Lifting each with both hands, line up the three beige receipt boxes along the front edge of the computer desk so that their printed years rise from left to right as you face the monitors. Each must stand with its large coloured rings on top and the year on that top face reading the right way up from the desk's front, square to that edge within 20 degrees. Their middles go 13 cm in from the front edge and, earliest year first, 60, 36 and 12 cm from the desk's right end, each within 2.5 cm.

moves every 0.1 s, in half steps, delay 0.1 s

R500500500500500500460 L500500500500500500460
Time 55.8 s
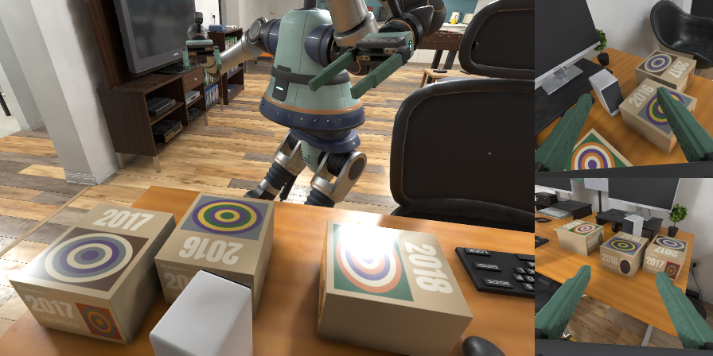C532 R453542466524528407403504476080e441564582 L522531362426540447445509583080e521468432

R498500491501500502460 L501506496505500497460
R492498480505500505460 L500514492514500495460
R487498468509498506460 L502524484522500493460
R482500463511498507460 L505534481527500492460
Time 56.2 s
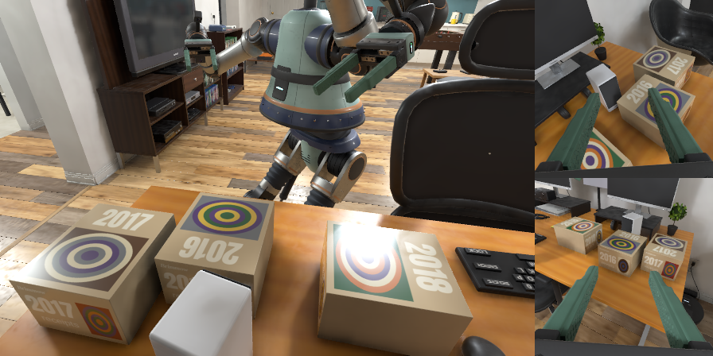C532 R452542463524531408403502476058e439564579 L522534361427546450446505584054e521469432

R478502462510500509460 L510542476531500491460
R476504462510500511460 L513548472531500489460
R475508465512498509465 L517552471531500489500
R472510469512498509500 L521554470531500489500
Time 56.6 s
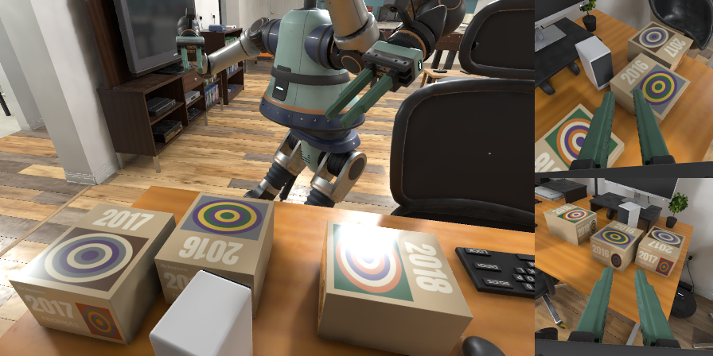C532 R447542454523539411403498474022e433562567 L524543355431561462446490583018e521472423

R470512472512500511500 L526558469531500489500
R471514475510500511500 L528560468531500489500
R470514479510500509500 L532562467533500489500
R469516484512500509500 L535564465531500489500
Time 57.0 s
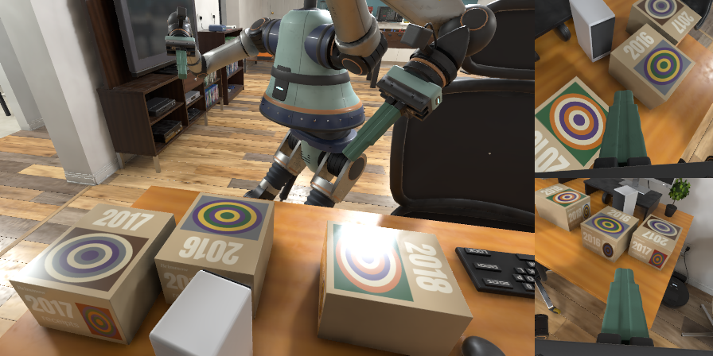C532 R441545448520548415404493473000e429559558 L530556348436574479444474579000e523479409

R470518489512498509500 L537564466531500489500
R469520493510498511500 L539564466531500489500
R470522497510500511500 L540562468529500488500
R473522502510500509500 L539556472527500490500
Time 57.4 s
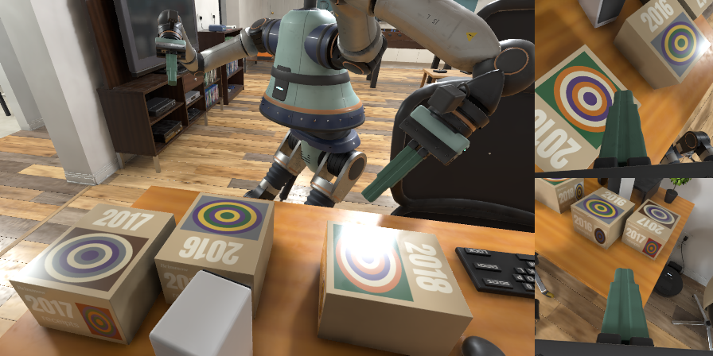C532 R434549446517556419405488471000e427556554 L539570341443582499442460571000e530491394

R476518507511500507500 L537548476525500491500
R480516508509500506500 L530542478522500493500
R486514507507498506500 L524532483516500493500
R488512507505498505500 L521526489514500495500
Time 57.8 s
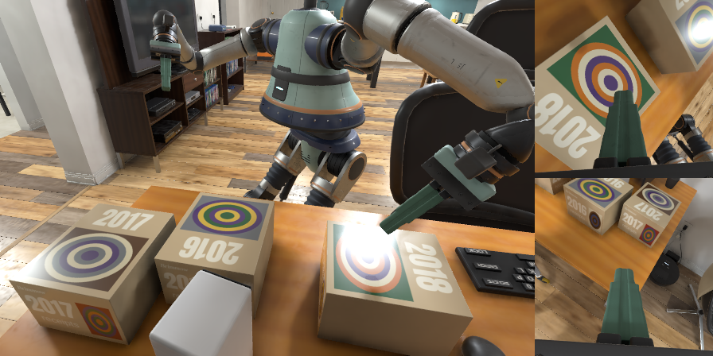C532 R429553447514563423406485470000e426555553 L546580336448584515440451563000e539504384

R492508506503500503500 L514518493509500496500
R497504503
hold
hold
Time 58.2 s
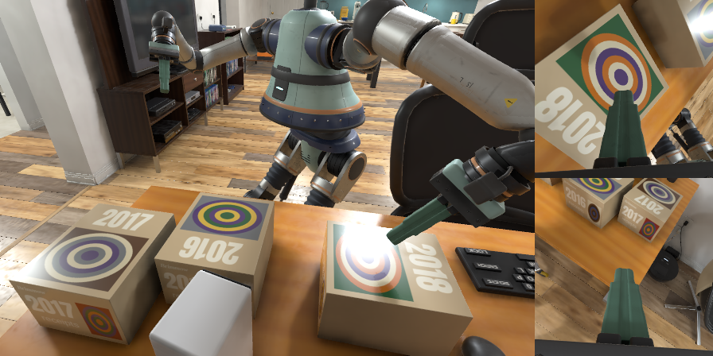C532 R428554448514565425406484469000e426554553 L548583334450584520438449560000e544510381

hold
L499512498
L497530495
L499542494
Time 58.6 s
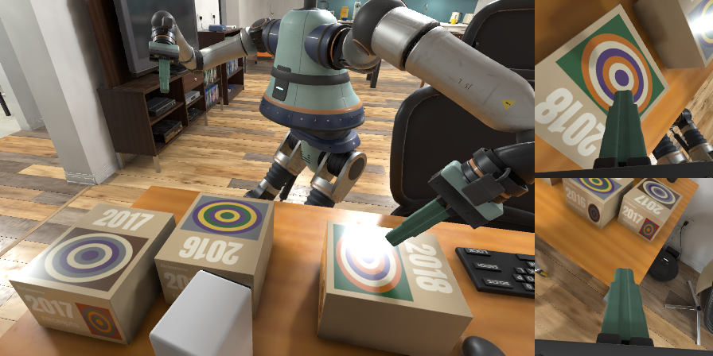C532 R428554448514565425406484469000e426554554 L548584334450584519438450561000e544510381

L499542496500500502500
L498536500
L500530500
L500522500
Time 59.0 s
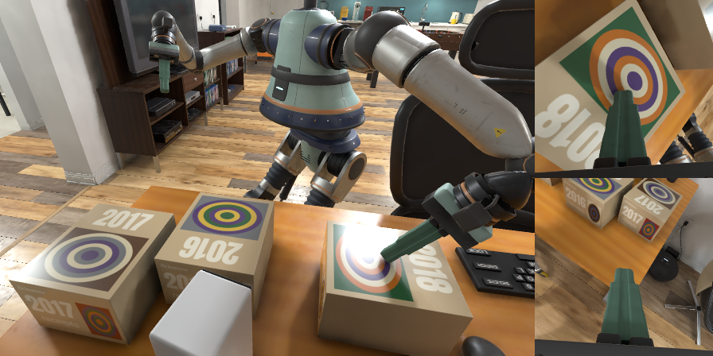C532 R428554448514564425406484469000e426554554 L548592334449584519439449561000e545515379

L500518500
L502514511500502498500
L506512528500504498500
L511512550502506499500
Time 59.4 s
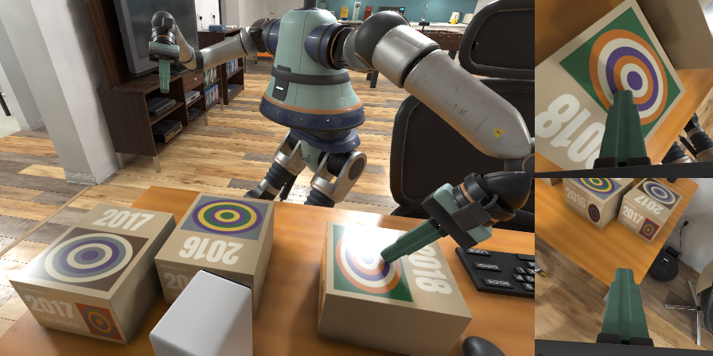C532 R428554448514564425406484469000e426554554 L548592335449584519440449562000e545515379

L515512559502506500500
L515512567502508500500
L518512580504512499500
L519512587502512500500
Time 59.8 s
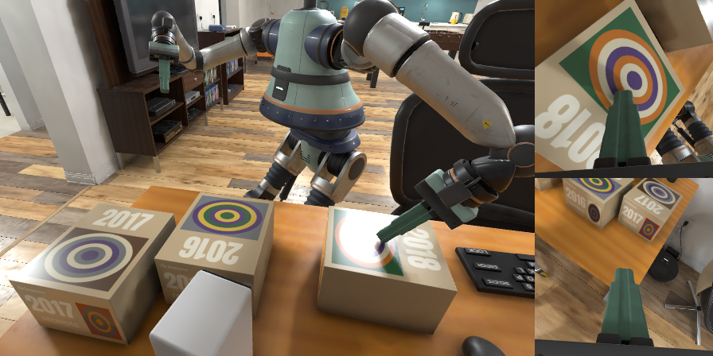C532 R428554448514564425406484469000e426554554 L551592348449583522444448565000e540511381

L518512589504512501500
L519512587502512500500
L518512589504512501500
L517512584504512501500
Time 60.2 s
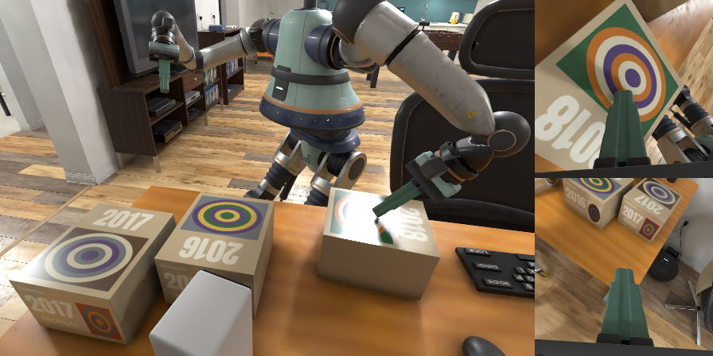C532 R428554448514564425406484469000e426554554 L554592366450582527451447569000e535506384

L518510589504512499500
L509510586504512501500
L496510587506514501500
L471508573506516501500
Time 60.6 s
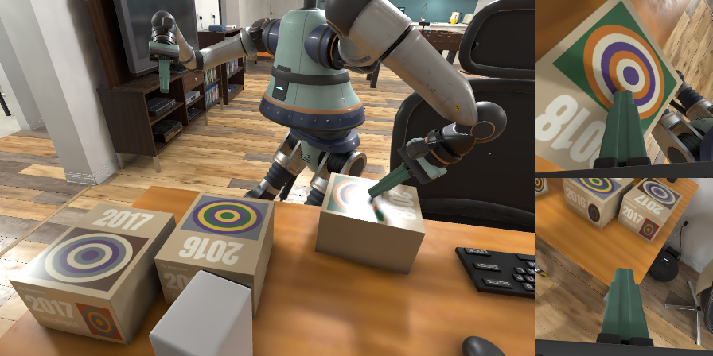C532 R428554448514564425406484469000e426554554 L556592383451581532458446573000e533503386

L441508552506516501500
R499500498 L421506529503514503500
L413504523503512503500
L409504520503512503500
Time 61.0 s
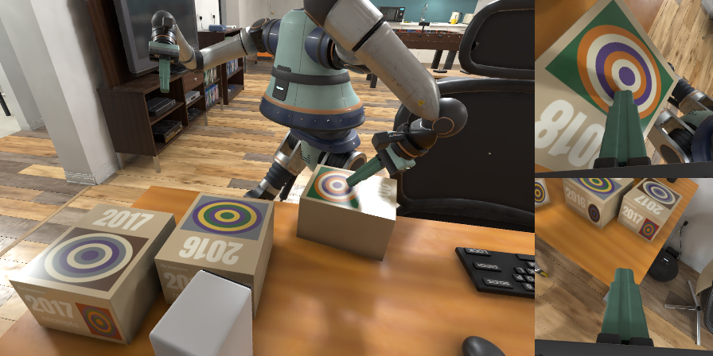C532 R428554448514564425406484469000e426554553 L545592392454580539466444576000e524500392

L409504520503512503500
L416504517501512502500
L416502517503512503500
L416502515501512502500
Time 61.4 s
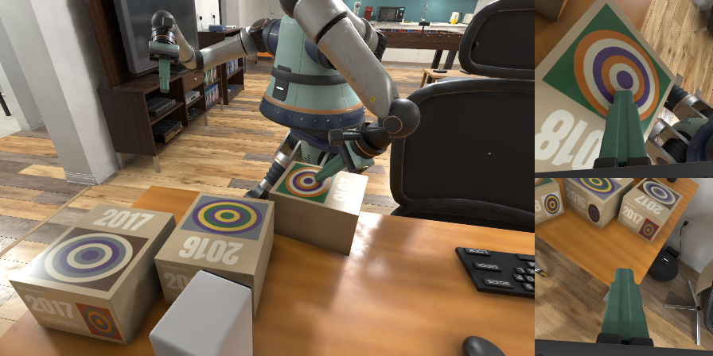C532 R428554448514565425406484469000e426554553 L527592395457578544474442577000e513498402

L414502517501512502500
L412502516501512502500
L413502519503512503500
L416502517503510503500
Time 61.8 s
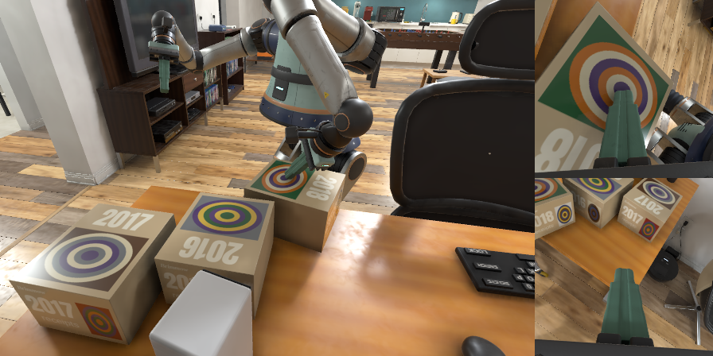C532 R428554448514565425406484469000e426554553 L509592399460578549482441578000e505497412

L416502517503510503500
L422502517501510502500
L428502516501510502500
L440502513501508502500
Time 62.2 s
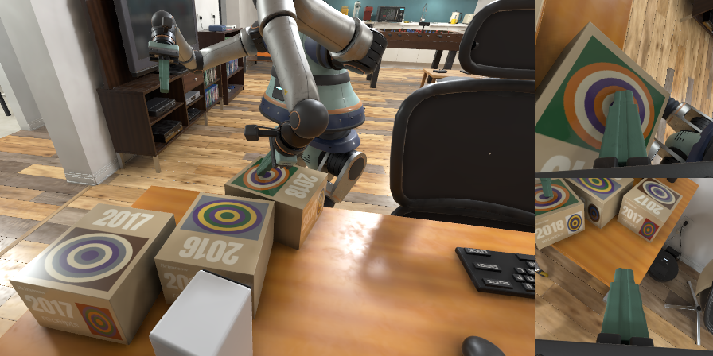C532 R428554448514565425406484469000e426554553 L493592402464576554489439578000e500498420

L451504509501508502500
L461504507
L470504505500504500500
L481506504
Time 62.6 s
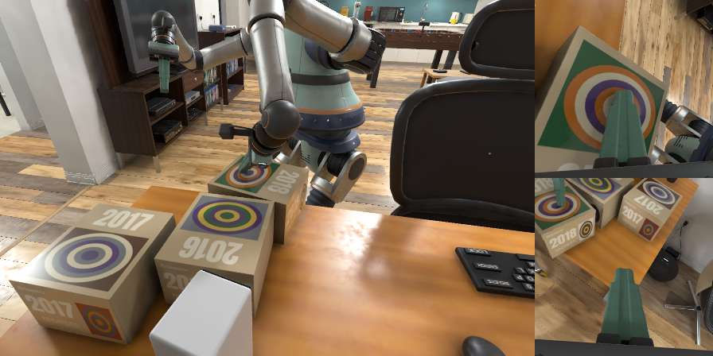C532 R428554448514565425406484469000e426554553 L483592404465575556493438578000e498499423

L491506502
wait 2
L498506501
L496506501
L493508503
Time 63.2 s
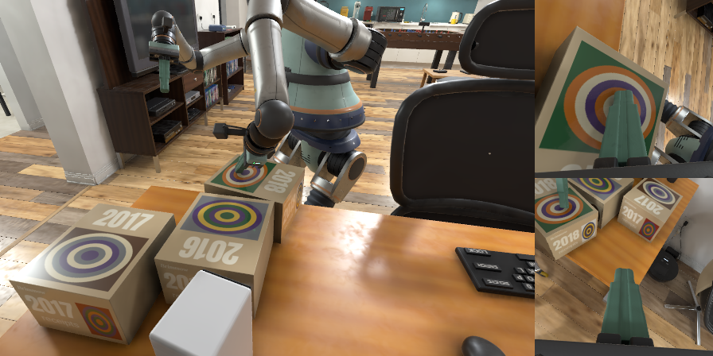C532 R428554448514565425406484469000e426554553 L481592404466575557494438578000e497500424

L489510502
L491510502
L496510501
L493510503
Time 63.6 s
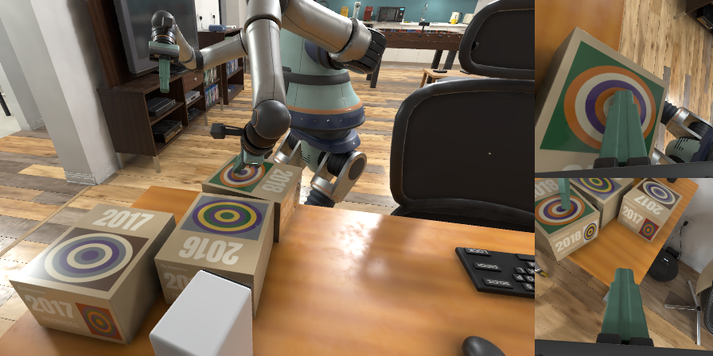C532 R428554448514564425406484469000e426554553 L480592405466575557494438578000e497500424

L491512502
L489510504500500502500
L493512503
L496512501
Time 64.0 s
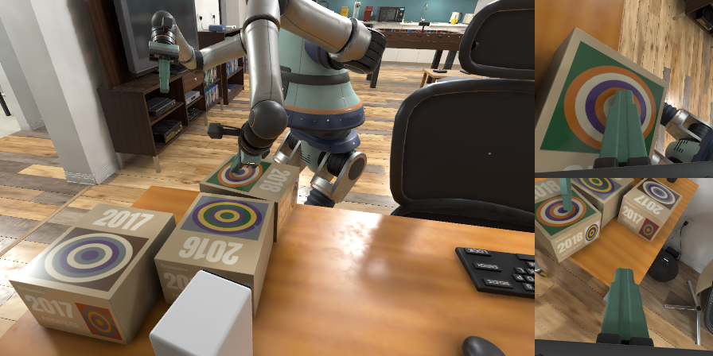C532 R428554448514564425406484469000e426554553 L478592405466575557494438578000e497500424

L491510502
L489510504
L489512504
L496512501
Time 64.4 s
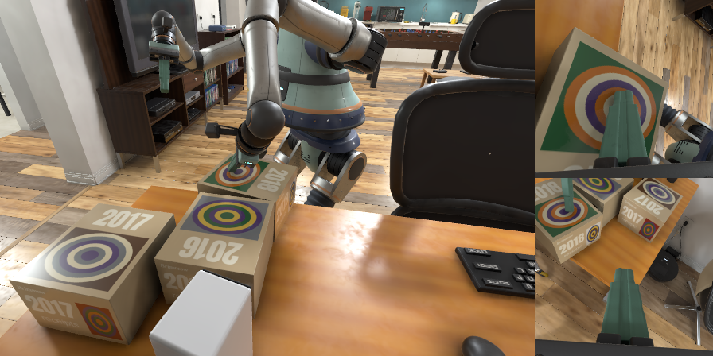C532 R428554448514564425406484469000e426554553 L476592405465574557494438578000e497501425

L496512501
L494512501
L489510502
L487510503
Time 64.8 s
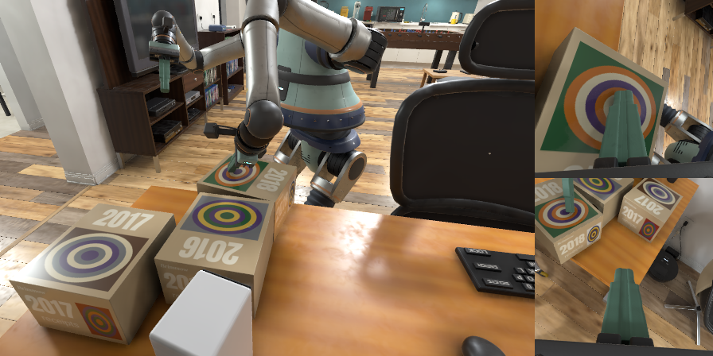C532 R428554448514564425406484469000e426554553 L476592406466575557494438578000e496501425

L491512502
L495512503
L491512502
L489510504
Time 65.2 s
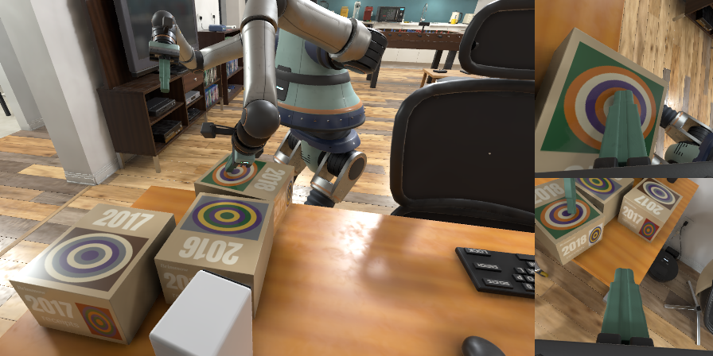C532 R428554448514564425406484469000e426554553 L475592406466575557494438578000e496501425

L491512504
L493512503
L491512502
L489512504
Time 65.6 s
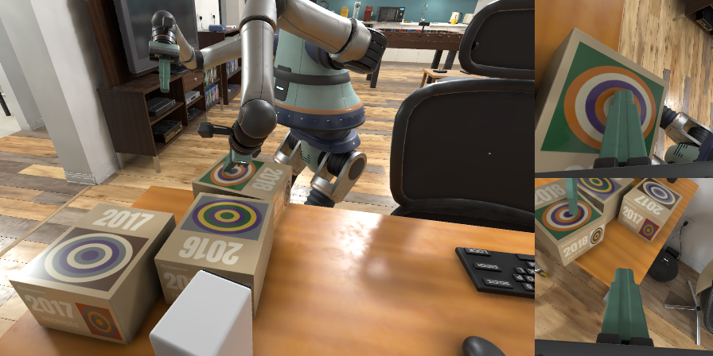C532 R428554448514564425406484469000e426554553 L473592406466575557494438578000e496501426

L493512503
L491512502
hold
hold
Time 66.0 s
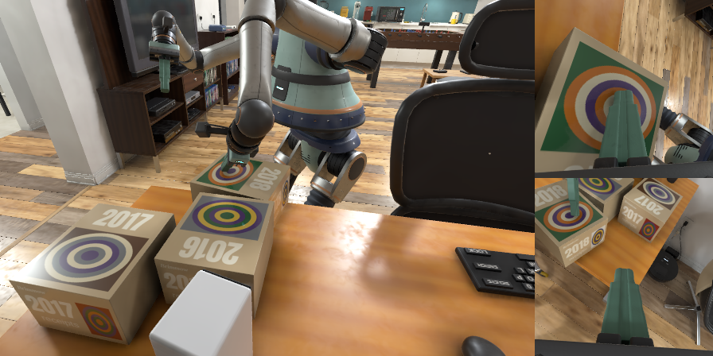C532 R428554448514564425406484469000e426554553 L472592406466575557494438578000e496501426

hold
L502508500
L502490500
R500502498 L504466501500498500500
R506506493500502498500 L511438496500494502500
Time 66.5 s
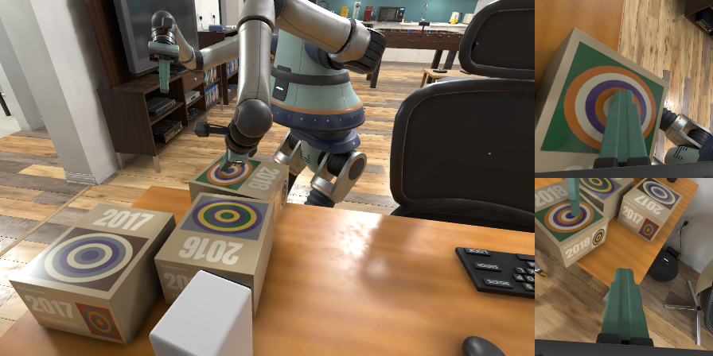C532 R428554448514565425406484469000e426554553 L471591407466575557494438578000e496501427

R514514483503502495500 L522426493500488500500
R527530463507504487500 L542430485500478498500
R537544447508506483500 L560440479503470497500
R545556439508508483500 L572456474503466497500
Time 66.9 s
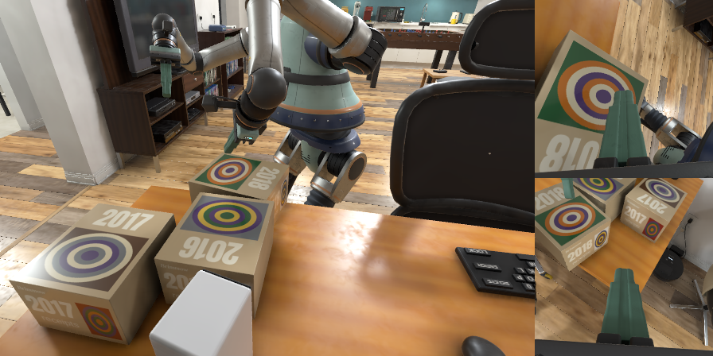C532 R431558444516566426405490471000e426556549 L476577405460575553487438577000e499491431

R548562437510508484500 L576476475503466497500
R548564435510508482500 L576500475503468497500
R548566435508508483500 L576518473503468497500
R545566439508508483500 L574536472503468497500
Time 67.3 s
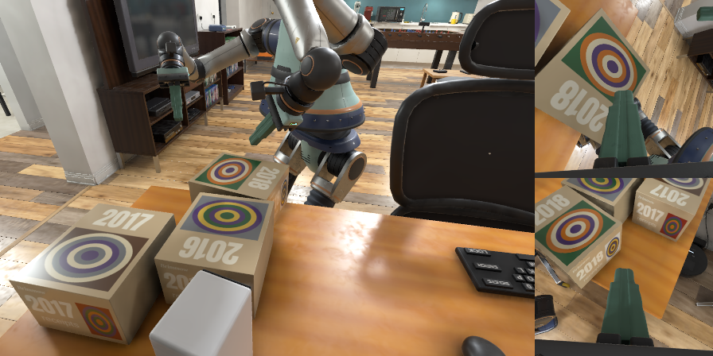C532 R441570430521569430403505476000e429561537 L492571400449575543466437570000e505484429

R542562444508508483500 L569548475501468496500
R533554454507506487500 L556554480501474496500
R527542465504504491500 L542552485501480496500
R518530475504504493500 L531546489501484496500
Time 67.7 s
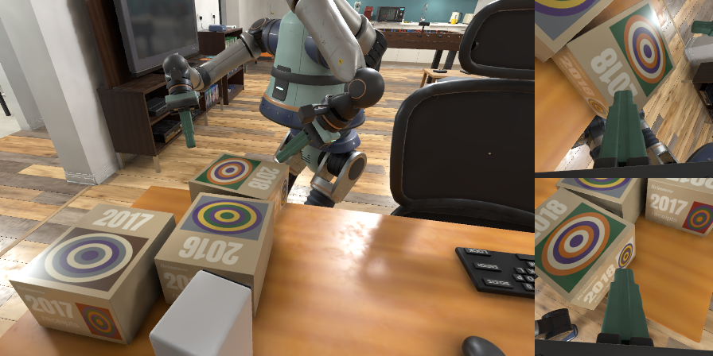C532 R450584418525570434403517481000e435566526 L507580395442575531450437559000e508487417

R514522483504504493500 L521538490500488498500
R507512489 L512522494500492500500
hold
hold
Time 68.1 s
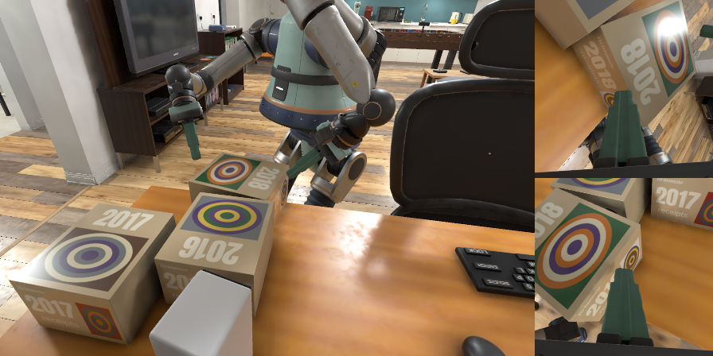C532 R453589414527571435404523484000e437567522 L512588392440576526444437554000e510492410

hold
R500502502 L500504500
R493516504 L505518495500500498500
R486532505 L512534491
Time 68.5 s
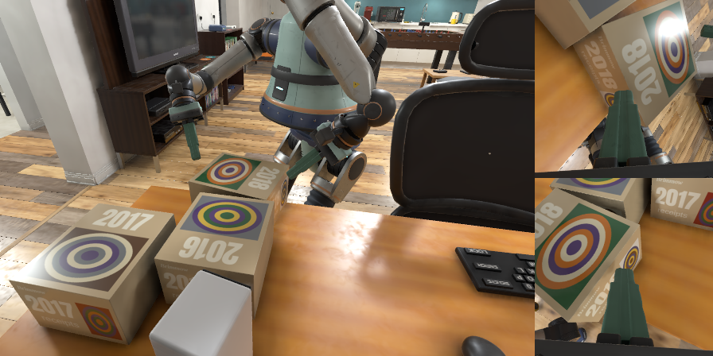C532 R453589414527571435404522484000e437567522 L512589393440576526444437554000e510492410

R489544502 L510546492
R498546501 L503548497
R502536500 L498536501
R507524497 L493522504
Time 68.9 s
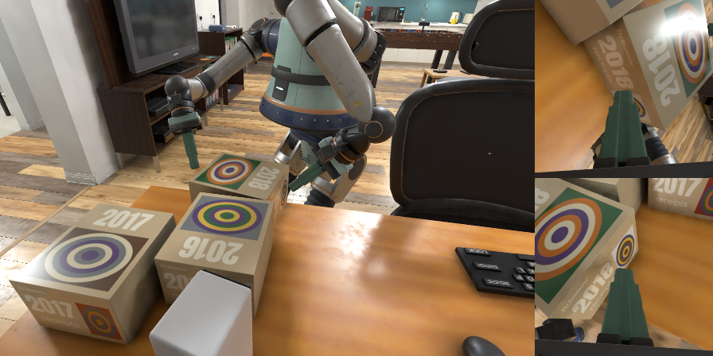C532 R451597414527570435404523484000e438570524 L513597391441576526443437553000e510499404

R520510492 L482510508
R530502486 L471502512
R534500485 L466500513
R529500488 L471500512
